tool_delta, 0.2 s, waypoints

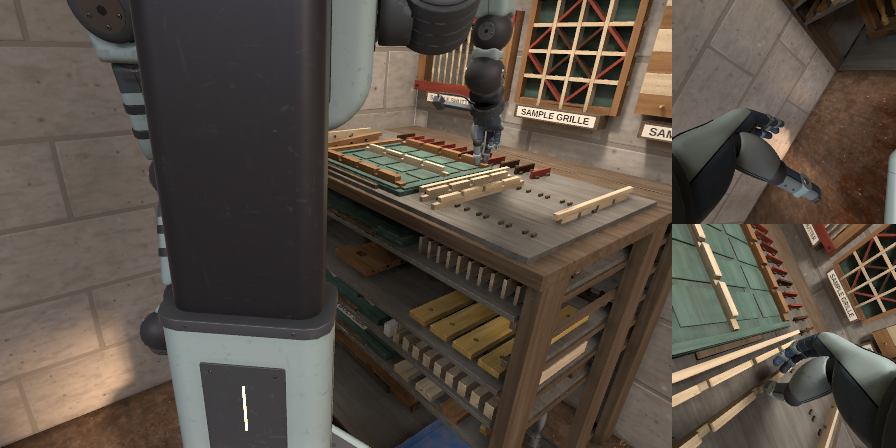R 319 229 897, 2 100 -3, 54 2 84, 21, tips 12 23 104, 20 56 106, 5 56 105, -8 34 56. L -334 660 733, -3 100 7, 34 7 -94, 81, tips 13 10 103, 18 -89 104, 3 -89 105, -11 -90 102. Base. Camera 1150, 1 40 92, 100 -3 0

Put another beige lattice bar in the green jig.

R498496500500500481500t500500500i500500500m500500500r500500499 L500500500 B500500500
